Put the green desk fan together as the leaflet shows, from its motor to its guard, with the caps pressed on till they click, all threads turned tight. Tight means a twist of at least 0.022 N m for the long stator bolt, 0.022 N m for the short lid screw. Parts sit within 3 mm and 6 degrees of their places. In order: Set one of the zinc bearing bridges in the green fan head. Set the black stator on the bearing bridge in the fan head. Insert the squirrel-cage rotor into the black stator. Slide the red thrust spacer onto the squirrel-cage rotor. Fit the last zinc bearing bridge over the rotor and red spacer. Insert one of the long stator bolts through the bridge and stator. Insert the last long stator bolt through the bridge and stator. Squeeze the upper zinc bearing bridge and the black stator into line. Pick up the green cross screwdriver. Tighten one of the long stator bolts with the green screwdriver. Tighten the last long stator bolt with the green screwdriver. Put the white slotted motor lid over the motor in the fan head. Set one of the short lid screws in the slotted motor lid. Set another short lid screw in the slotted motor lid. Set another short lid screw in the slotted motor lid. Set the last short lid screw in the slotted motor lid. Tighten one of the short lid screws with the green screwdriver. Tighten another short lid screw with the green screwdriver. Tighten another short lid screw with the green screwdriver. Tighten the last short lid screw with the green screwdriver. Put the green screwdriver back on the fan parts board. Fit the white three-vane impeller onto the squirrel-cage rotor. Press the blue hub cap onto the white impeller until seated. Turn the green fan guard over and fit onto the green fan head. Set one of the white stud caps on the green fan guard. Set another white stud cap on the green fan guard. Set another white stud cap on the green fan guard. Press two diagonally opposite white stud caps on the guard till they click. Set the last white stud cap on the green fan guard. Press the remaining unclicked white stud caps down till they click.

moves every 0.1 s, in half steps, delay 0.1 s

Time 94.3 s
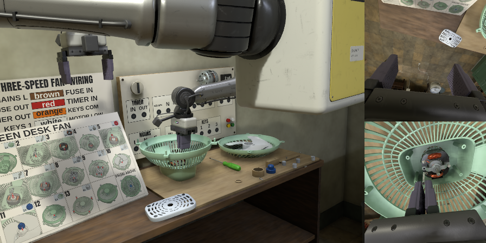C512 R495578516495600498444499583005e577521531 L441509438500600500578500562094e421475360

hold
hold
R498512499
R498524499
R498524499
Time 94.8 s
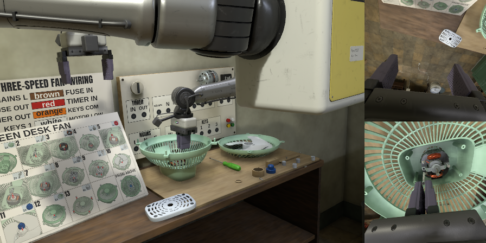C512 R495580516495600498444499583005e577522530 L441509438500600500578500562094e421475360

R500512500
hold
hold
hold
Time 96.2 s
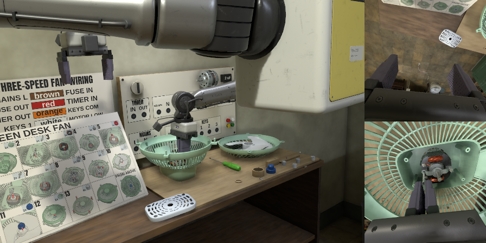C512 R495582516495600498443499582005e577523530 L441509438500600500578500562094e421475360

hold
R500504500
R500506500
R500506500
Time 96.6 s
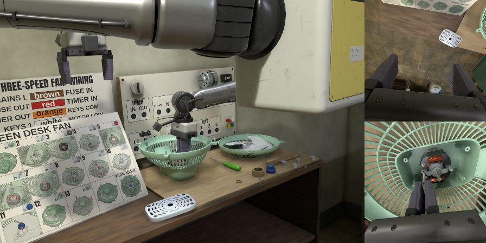C512 R495583516495600498443499582005e577523530 L441509438500600500578500562094e421475360

hold
hold
R500484500
R500468500
R500470500
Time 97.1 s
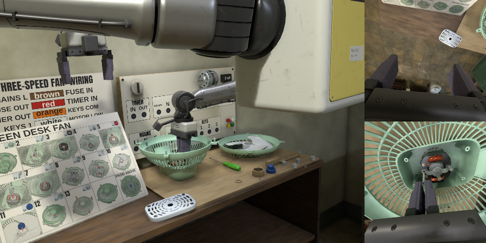C512 R495580516495600498443499582005e577522530 L441510438500600500578500562094e421475360

R500486500
hold
hold
hold
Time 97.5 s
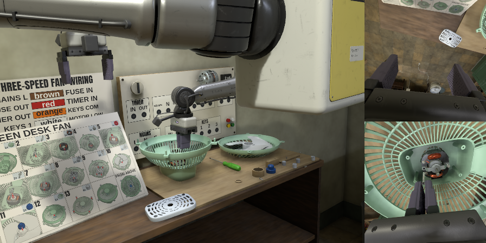C512 R495578516495600498443499582005e577521531 L441509438500600500578500562094e421475360

R500514500499502502500
R498528499499504502500
R500524497
R500512497
hold
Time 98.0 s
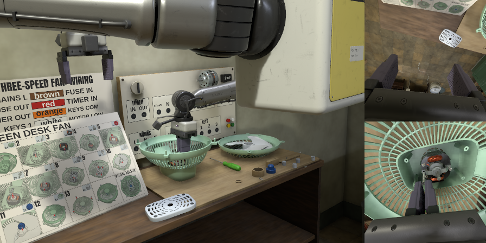C512 R495582516495600498444499583005e577523530 L441509438500600500578500562094e421475360

hold
hold
R500500503500504500500
R500498503501506498500
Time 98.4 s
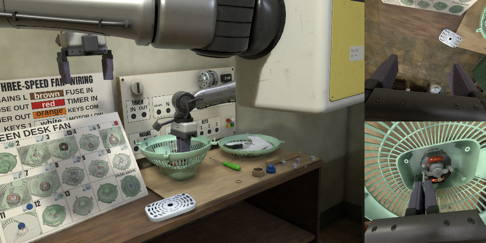C512 R495582516495600498445499584005e577523530 L441509438500600500578500562094e421475360

hold
R500500500
hold
hold
R500500500500494500500
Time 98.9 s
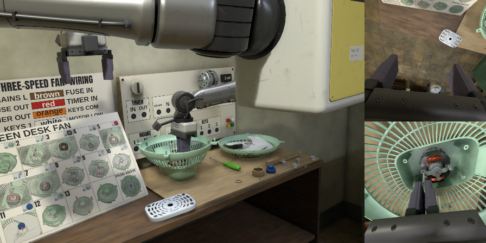C512 R495582516495600498447499584005e577523530 L441509438500600500578500562094e421475360

R500502500499490502500
hold
R500502500500498500500
R500500500
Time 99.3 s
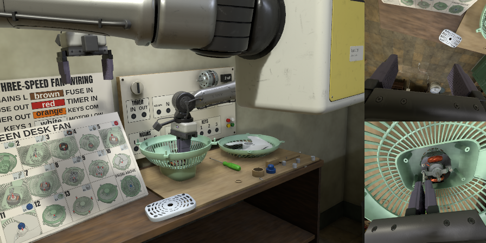C512 R495583516495600498443499582005e577523530 L441509438500600500578500562094e421475360

hold
hold
R500502500
R500504500
hold
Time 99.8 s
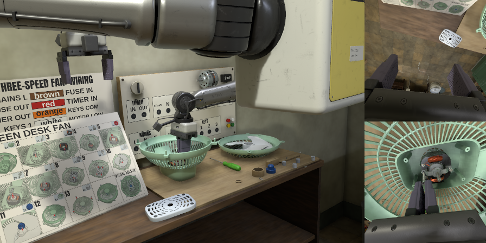C512 R495583516495600498443499582005e577523530 L441509438500600500578500562094e421475360

R500502500
hold
hold
R501482498
R501466498
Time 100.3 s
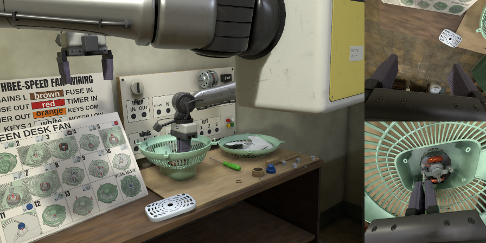C512 R495583516495600498443499582005e577523530 L441509438500600500578500562094e421475360

R499470502
R499486502
hold
hold
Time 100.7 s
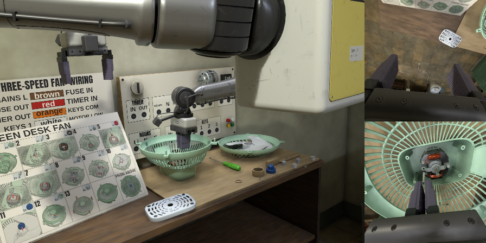C512 R495578516495600498443499582005e577521531 L441509438500600500578500562094e421475360

hold
R500516500
R500528497
R500526497
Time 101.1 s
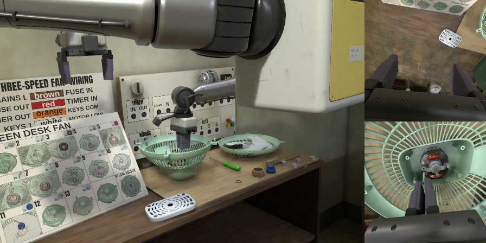C512 R495580516495600498443499582005e577522530 L441509438500600500578500562094e421475360

R498512499
hold
hold
hold
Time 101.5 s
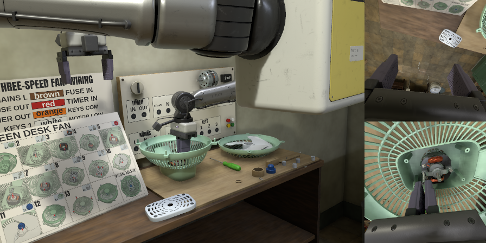C512 R495582516495600498443499582005e577523530 L441509438500600500578500562094e421475360

R502500501
hold
R502500501
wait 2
R500504500
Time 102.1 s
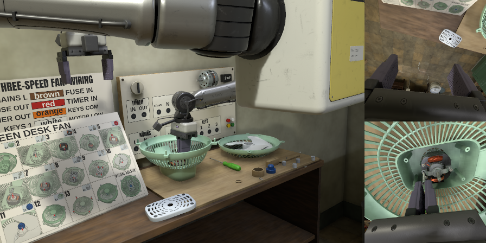C512 R495582516495600498443499582005e577523530 L441509438500600500578500562094e421475360

R500508500
hold
hold
hold
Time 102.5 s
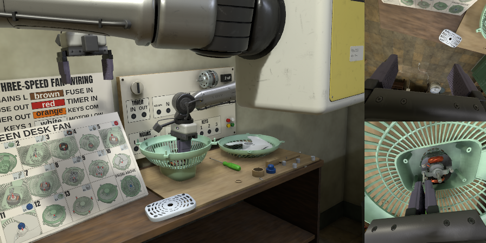C512 R495584516495600498443499582005e577524530 L441509438500600500578500562094e421475360

R502500501500502500500
hold
R502504501500502500500
R500506500
R500506500
